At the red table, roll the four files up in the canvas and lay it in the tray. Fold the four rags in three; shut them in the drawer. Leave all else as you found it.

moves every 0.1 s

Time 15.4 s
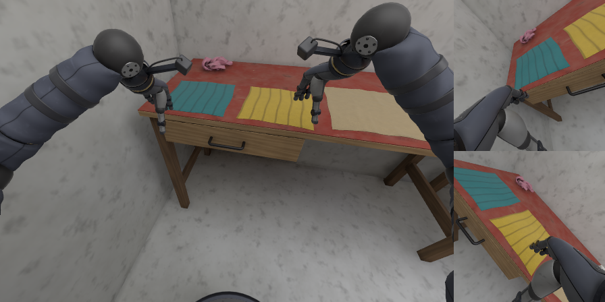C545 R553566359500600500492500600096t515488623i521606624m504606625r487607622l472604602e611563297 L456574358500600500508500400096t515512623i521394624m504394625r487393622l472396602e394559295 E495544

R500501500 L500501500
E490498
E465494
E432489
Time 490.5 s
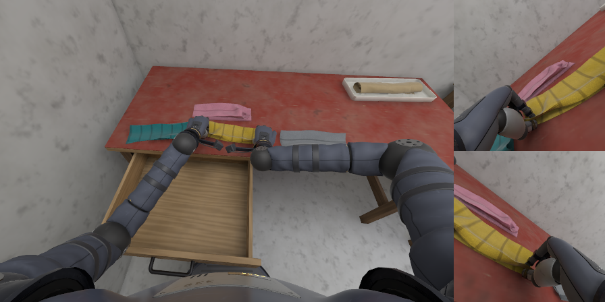C555 R531645365509591541520458589000t515540625i516556627m506543574r490540566l479539560e594583301 L478644377507591541484542411000t514465625i517449625m507456568r490460560l479460554e427625269 E500554

R502506502t503525489i505470487l501500497 Lt504472488m500500497l500500498
Rt503527487i506469485m500500497r500500497 Lm500500497r500499498l500499498
Rm500500497r500500497l501501497 Lr500499498
Rm500500497r500500497 Lm500499498
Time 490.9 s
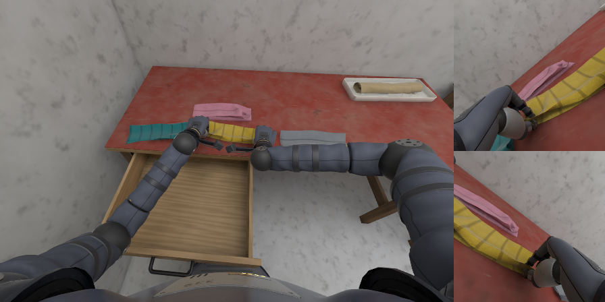C555 R531645366509591541520458589000t515540625i516555627m506544571r490540563l480539557e594583301 L478644377507591541484542411000t514465625i517449625m507456564r490459558l479459552e427625269 E500554

Rm500500497r500500497l500500498 Lr499499499l500499499
R501505501m500500497r500500497l500500498 L500504501m500499499
R501502501m500500497l500500498 L500501502r499499499
R501498501m500500497r500501497l500501498 L500497502r500498499
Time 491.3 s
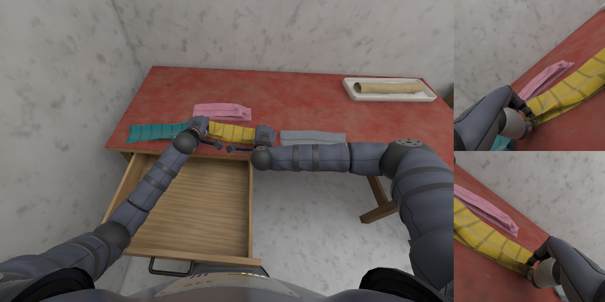C555 R531644365509591541520458589000t515540625i516555626m506544566r491540559l479540553e594583301 L478644377507591541484541410000t514465625i517449625m507455563r490458556l478458551e427625269 E500554

R501493501m500500497l500501498 L500492502
R501490501t503527488 L500489501
R500489501m500501498r499501499l500501499 L500489500
R500490501 L500490501
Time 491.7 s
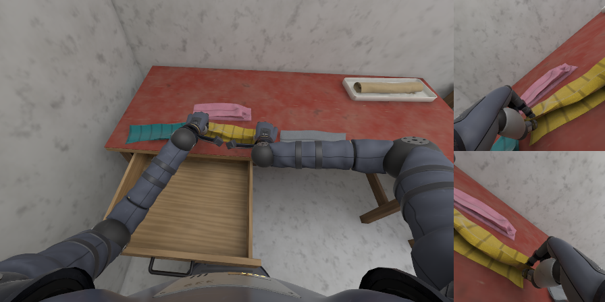C555 R531640366509591541520458589000t515540625i516555626m506544563r490541557l479541552e595581301 L478639377507591541484542410000t514465625i517449625m507455563r490457556l478458551e426624270 E500554

R500491501m500501499r499501499l500501499 L500491501
R500493501r500501499 L500493501
R500496500 L500496500
Rr500501499 L500499500
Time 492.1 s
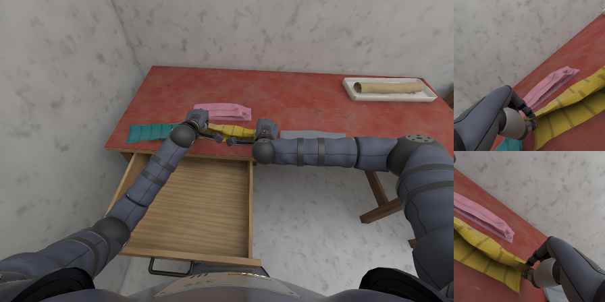C555 R531637366509591541520458589000t515540625i516555626m506545563r490542556l478542551e596580301 L478636377507591541484542410000t514465625i517449625m507455563r490457556l478458551e426623271 E500554

hold
hold
Rr500501500
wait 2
R500497500e499493502 L500496500e499495501
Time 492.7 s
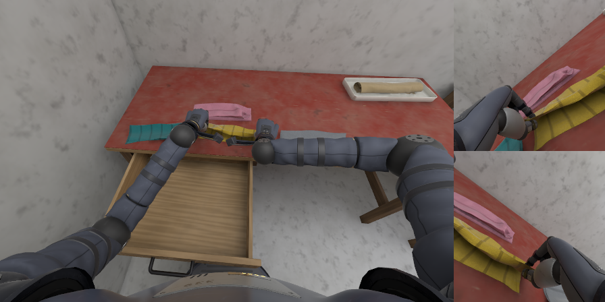C555 R531637366509591541520458589000t515540625i516555626m506545563r490543556l478542551e596580301 L478636377507591541484542410000t514465625i517449625m507455563r490457556l478458551e426623271 E500554

R500489500e499486502 L500489500e499488501
R500481500e500481501 L500482500e499482501
R500476500e501479500 L500477499e499479501
R500475500e501478500 L500475499e500478501
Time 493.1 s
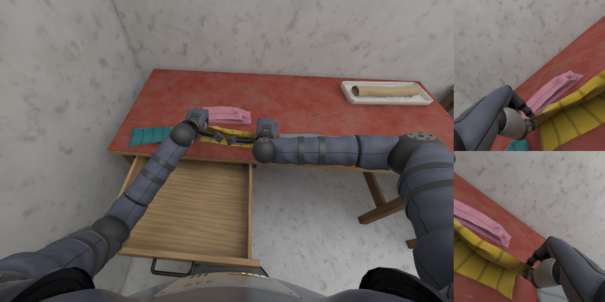C555 R531636366509591541520458589000t515540625i516555626m506545563r490543556l478542551e596579301 L478635377507591541484542410000t514465625i517449625m507455563r490457556l478458551e426623272 E500554

R500478500e500478500 L500478500e500479500
R500481500e500479500 L500481500e500480500
R500483500e500480500 L500482500e500480500
R500482499e500480500 L500482500e500480500
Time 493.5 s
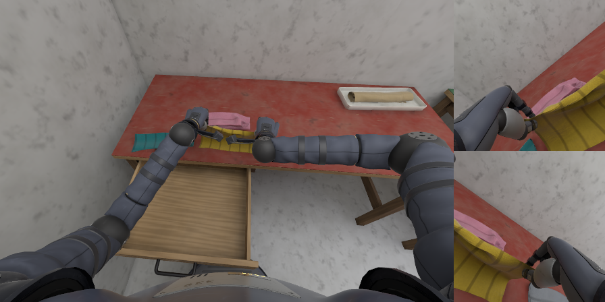C555 R532635366509591541520458589000t515540625i516555626m506545563r490543556l478542551e596578301 L478634377507591541484542410000t514465625i517449625m507455563r490457556l478458551e426623272 E500554

R500481499e500480500 L500481500e500480500
R500481500e500481500 L500482500e500480499
R500483500e499481500 L500483500e500480499
R500488500e498483500 L500488500e500482498
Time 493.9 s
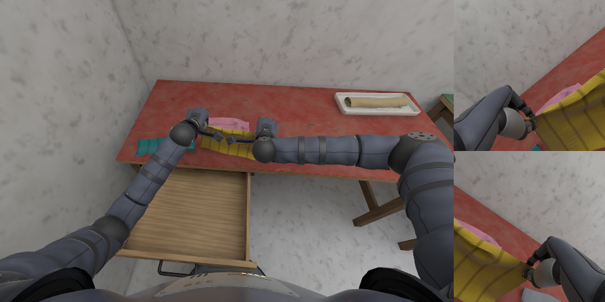C555 R531636366509591541520458589000t515540625i516555626m506545563r490543556l478542551e596578301 L478635378507591541484542410000t514465625i517449625m507455563r490457556l478458551e426623272 E500554

Le500490498
L500500499
hold
hold
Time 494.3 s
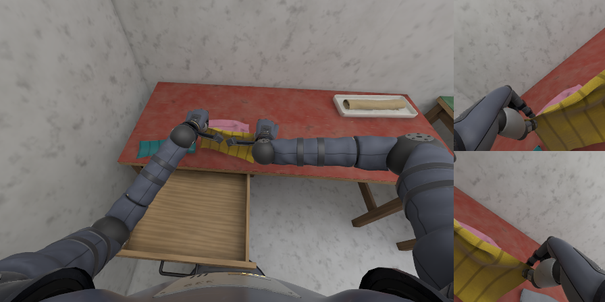C555 R531637366509591541520458589000t515540625i516555626m506545563r490543556l478542551e596579301 L478636377507591541484542410000t514465625i517449625m507455563r490457556l478458551e426623272 E500554

hold
hold
hold
hold
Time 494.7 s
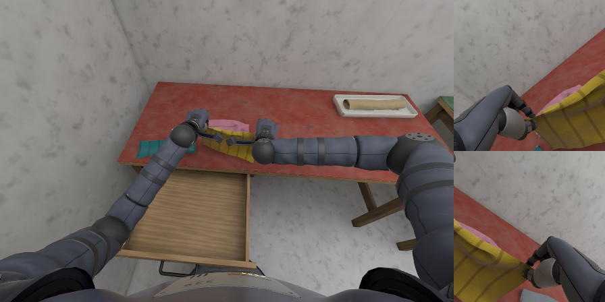C555 R532637366509591541520458589000t515540625i516555626m506545563r490543556l478542551e596579301 L478636377507591541484542410000t514465625i517449625m507455563r490457556l478458551e426623272 E500554

hold
hold
hold
R498499497499500500500 L498499497499500500500
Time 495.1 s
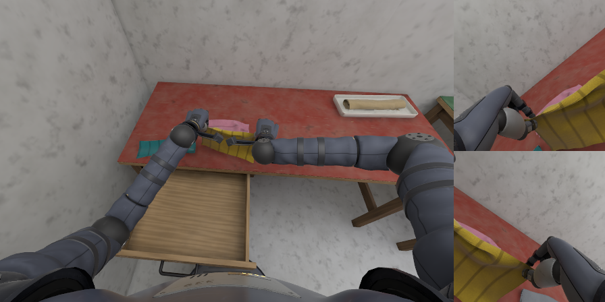C555 R532637366509591541520458589000t515540625i516555626m506545563r490543556l478542551e596579301 L478636377507591541484542410000t514465625i517449625m507455563r490457556l478458551e426623272 E500554

R495497494497499501500 L495498493497500500500
R492494491496498501500 L491496488496499501500
R489492488495498501500 L489494484494499501500
R487491485494497501500 L487493481493499501500
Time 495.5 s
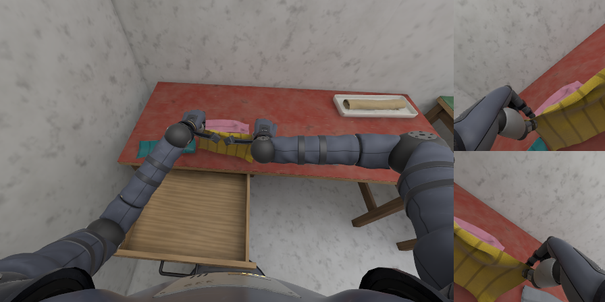C555 R528635362507593536519464591000t515540625i516555626m506545563r490543556l478542551e596578302 L474634372505593536485536408000t514465625i517449625m507455563r490457556l478458551e423623270 E500554

R485492483493497501500 L485493479494498501500
R485494482494497501500 L485495478495498500500
R484496482495497501500e494498504 L484497478495499500500i505526487
R484498482497498501500e492499505 L484499478496499500500
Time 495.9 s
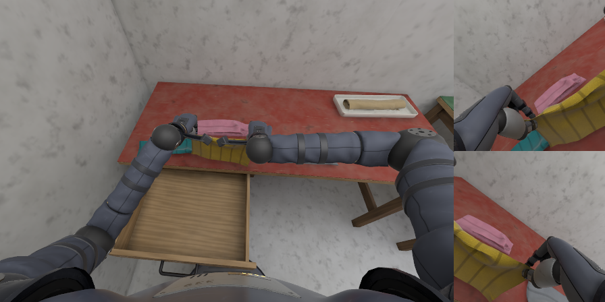C555 R521632354504596527515472595000t515540625i516555626m506545563r490543556l478542551e594577303 L467632363504596528487528405000t514465625i517449625m507455563r490457556l478458551e417623266 E500554

R484501481498499501500e490502505 L483501478497499501500
R484502481498499500500 L483502478498499501500
R484502480498498500500 L483502478498499500500
R484503480498498500500 L484503478498499500500
